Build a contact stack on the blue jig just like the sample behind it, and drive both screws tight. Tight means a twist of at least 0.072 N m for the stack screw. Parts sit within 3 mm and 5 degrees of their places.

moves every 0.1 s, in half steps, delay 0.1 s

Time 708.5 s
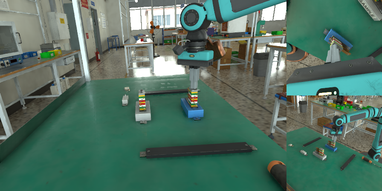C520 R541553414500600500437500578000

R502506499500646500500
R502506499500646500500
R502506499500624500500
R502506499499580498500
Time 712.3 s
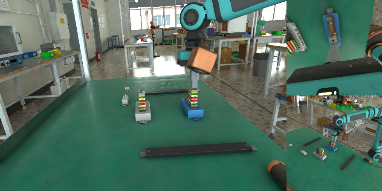C520 R541553414500600500598500519000

R502508499500436500500
R502512499
R502512499500496500500
R502514499500534500500
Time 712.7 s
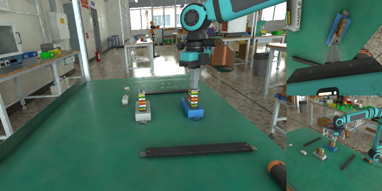C520 R541553414499600500578501563000

R500514497499580498500
R500514497499620498500
R502514499499638498500
R502514499500644500500
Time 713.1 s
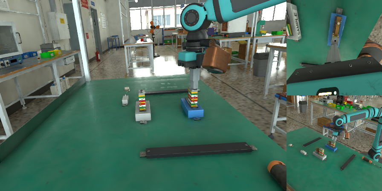C520 R541553414499600500594500533000

R500514500500644500500
R500514500500644500500
R500514500500644500500
R500514500500646500500
